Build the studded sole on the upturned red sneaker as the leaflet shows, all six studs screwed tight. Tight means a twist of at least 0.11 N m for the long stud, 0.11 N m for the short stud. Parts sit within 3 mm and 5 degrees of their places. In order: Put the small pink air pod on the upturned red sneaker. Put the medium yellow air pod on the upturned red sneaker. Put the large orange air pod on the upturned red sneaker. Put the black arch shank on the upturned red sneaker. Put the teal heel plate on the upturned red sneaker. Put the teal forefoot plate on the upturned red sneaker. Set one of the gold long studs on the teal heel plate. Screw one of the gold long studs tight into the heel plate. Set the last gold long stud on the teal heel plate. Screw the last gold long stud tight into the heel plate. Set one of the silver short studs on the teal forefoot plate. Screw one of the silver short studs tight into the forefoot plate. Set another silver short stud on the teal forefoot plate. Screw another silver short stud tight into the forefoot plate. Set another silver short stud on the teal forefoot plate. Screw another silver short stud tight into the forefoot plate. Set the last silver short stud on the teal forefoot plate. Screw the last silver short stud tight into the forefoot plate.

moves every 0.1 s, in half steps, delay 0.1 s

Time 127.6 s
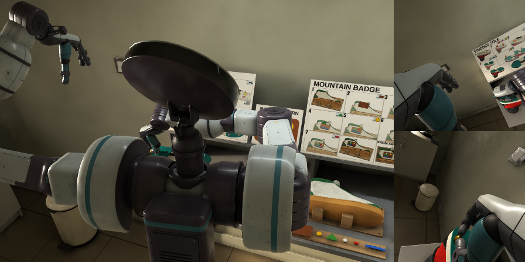C534 R427752592499600500445500584000t525543633i527572636m509555589e548686524 L381633561500600500476500403119t521514652i530370654m506370654e315651471

Rt495497500i504503500
R500498500t490501500i509498500
Rt488505500i512495500
Rt491507500i508494500
Rt497507499i503494499
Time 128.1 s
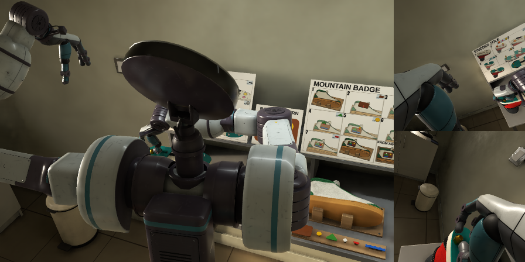C534 R427752592499600500445500584001t514542633i537573636m509555589e548686524 L381633561500600500476500403119t521514652i530370654m506370654e315651471

Rt503507499i497493498
Rt506507498i495492497
Rt506504499
Ri496496498
Rt507503499
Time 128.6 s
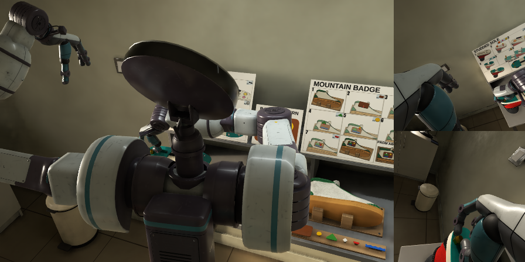C534 R427752592499600500445500584000t513548633i537567636m509555589e548686524 L381633561500600500476500403119t521514652i530370654m506370654e315651471

Rt508503498i495496497
Rt509502498i495496497
Rt511503497i495496497
Rt511503497i496496497
Rt510504497i497496497
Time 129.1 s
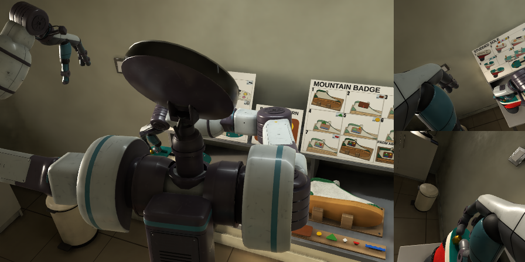C534 R427752593499600500445500584000t517546633i530570636m509555589e548686524 L381633562500600500476500403119t521514652i530370654m506370654e315651471

R496500493500498500500t509504498
R493500492t506498500i498502500
R493500492t506494500i499505500
Rt503494500i499505500
Rt498495500i502504500
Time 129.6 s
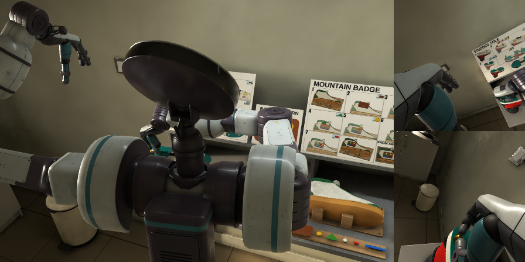C534 R427752592499600500444500583002t525542633i527574636m509555589e548686524 L381633561500600500476500403119t521514652i530370654m506370654e315651471

Rt492500500i507500500
R501500502t488504500i511496500
Rt489507500i510494500
R500498500t494507500i505494500
Rt501507499i499494499
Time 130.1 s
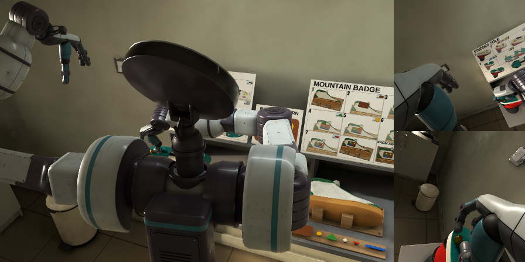C534 R427752592499600500444500583000t512544633i538571636m509555589e548686524 L381633561500600500476500403119t521514652i530370654m506370654e315651471

Rt505507499i495493498
Rt506507499i495493498
Rt506503499i497495498
Ri497496498
Rt508502498i496496497
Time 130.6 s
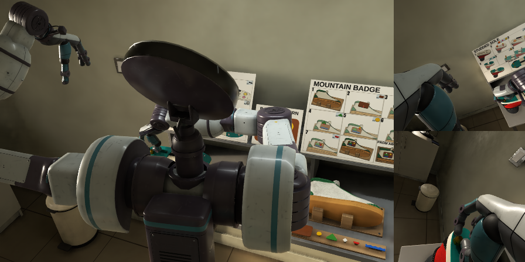C534 R427751592499600500444500583000t513549633i536567636m509555589e548686524 L381633561500600500476500403119t521514652i530370654m506370654e315651471

Rt509502498i495497497
Rt510502498i495497497
Rt510503498i495496497
Rt510503498i496496497
Rt510504498
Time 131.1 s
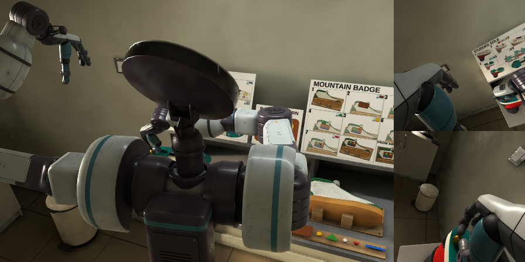C534 R428751593499600500445500583000t518546633i529570636m509555589e548686524 L381633562500600500476500403119t521514652i530370654m506370654e315651471

hold
Rt506495500i500504500
Rt505493500i499506500
Rt502493500i500506500
Rt495497500i505502500
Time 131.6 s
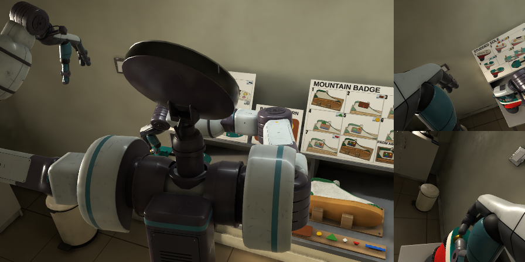C534 R427752592499600500444500583003t525541633i527574635m509555589e548686524 L381633561500600500476500403119t521514652i530370654m506370654e315651471

Rt489502500i509498500
Rt488506500i511494500
Rt491507500i507494500
Rt498507500i502494500
Rt504507499i497493499
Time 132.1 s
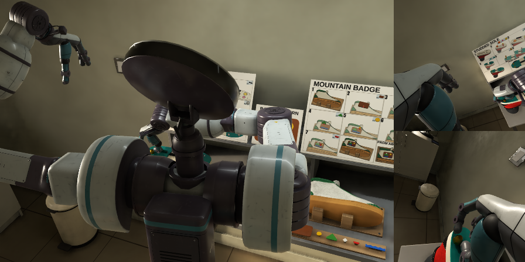C534 R427752592499600500444500583000t511545633i539570635m509555589e548686524 L381633561500600500476500403119t521514652i530370654m506370654e315651471

Rt507507499i495493498
Rt506504499
Rt506503499i496496498
Rt507502498i496496497
Rt508502498i495497497
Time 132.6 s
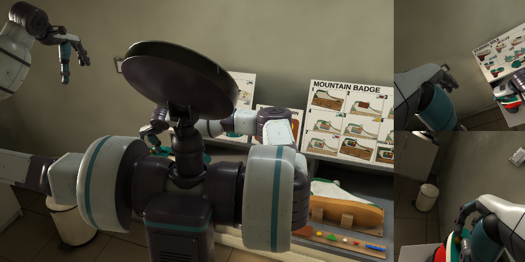C534 R427751592499600500444500583000t513549633i536568637m509555589e548686524 L381633561500600500476500403119t521514652i530370654m506370654e315651471

Rt510502498i495497497
R503502501t511503498i495496497
Rt510503498i496496497
Rt510504498
hold
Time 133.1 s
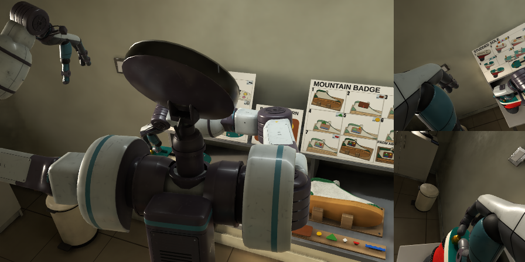C534 R428751593499600500445500583000t519546633i528570636m509555589e548686524 L382633562500600500476500403119t521514652i530370654m506370654e315651471

Rt506497500i499502500
Rt505493500i499505500
Rt504493500i499506500
Rt497496500i503504500
R501498502t491500500i508500500
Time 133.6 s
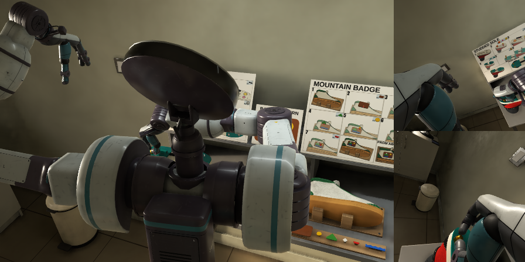C534 R427751592499600500444500583005t525540633i527575636m509555589e548686524 L381633561500600500476500403119t521514652i530370654m506370654e315651471

Rt488505500i511495500
Rt489506500i509494500
Rt496507500i504494500
Rt502507500i498493499
Rt506508499i495492498
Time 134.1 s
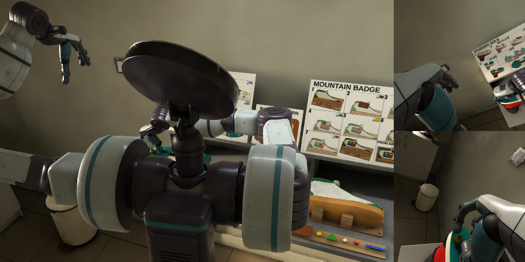C534 R427751592499600500444500583000t512546633i539569636m509555589e548686524 L381633561500600500476500403119t521514652i530370654m506370654e315651471

Rt506505499
hold
Rt506503498i497496497
hold
Ri496496497
Rt507503498i496496497
hold
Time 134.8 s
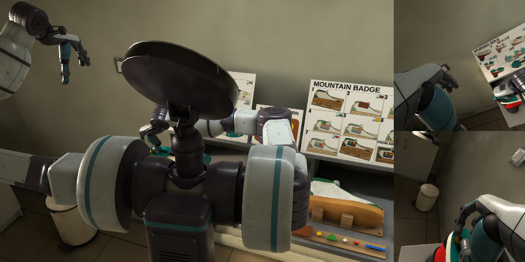C534 R427751592499600500444500583000t513548633i535568636m509555589e548686524 L381633561500600500476500403119t521514652i530370654m506370654e315651471

Rt507503498i497496497
Rt507503498
Rt502498500i500500499
R498502496t500496500i502502499
Rt499494500i503504499
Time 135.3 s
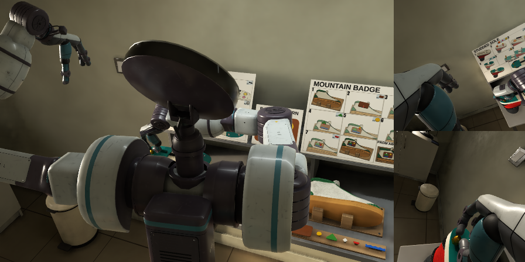C534 R427751592499600500444500583000t517547633i532570636m509555589e548686524 L381633562500600500476500403119t521514652i530370654m506370654e315651471

Rt498496500i503503500
Rt496499500i503501500
Rt495503500i504498500
Rt496504500i504497500
Rt498504500i502496500
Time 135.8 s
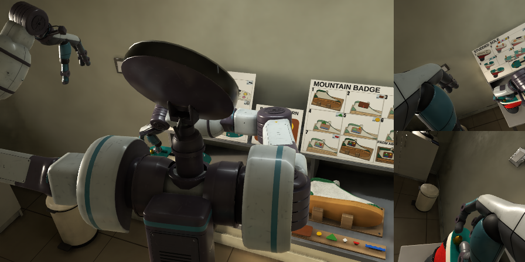C534 R427751592499600500444500583001t513543633i537573635m509555589e548686524 L381633561500600500476500403119t521514652i530370654m506370654e315651471

Rt502505499i499495499
Rt505507499i495493499
Rt507507498i495493498
Rt505503500i496496499
hold
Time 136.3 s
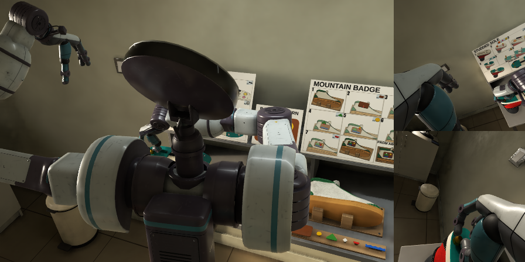C534 R427751592499600500444500583000t513549633i536567636m509555589e548686524 L381633561500600500476500403119t521514652i530370654m506370654e315651471

Rt506503499
hold
Ri498496497
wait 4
Rt505502499
Rt502498500i501500499
Rt499495500i503503500
Rt499495500i502504500
Rt502494500i499506500
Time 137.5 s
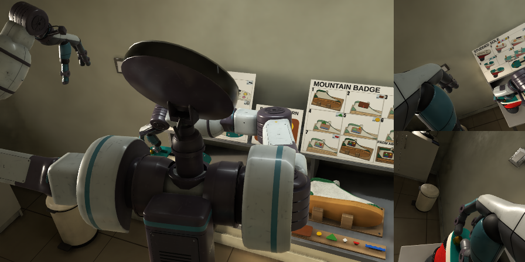C534 R427751592499600500444500583000t514547633i536568636m509555589e548686524 L381633561500600500476500403119t521514652i530370654m506370654e315651471

Rt507495500i494505500
Rt509495500i491504500
Rt499500500i501500500
Rt501500500i499501500m500500502
Rt504499500i495502499m500499504
